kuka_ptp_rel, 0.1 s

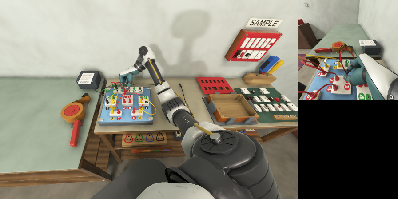R joints 44 27 81 78 -105 -10, 532 -244 110, -40 46 -79, 76 65 0, 0, tips 15 37 125, 16 54 126, 7 44 65, -10 42 59, -22 41 53. Torso joints 284. Base. Head -38 46. Camera 96 -54 578, 48 -42 -77, -61 -79 5

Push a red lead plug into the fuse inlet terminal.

PTP_REL {A1 0.83, A2 -0.20, A3 -2.80, A4 1.00, A5 -0.61, A6 0.07}
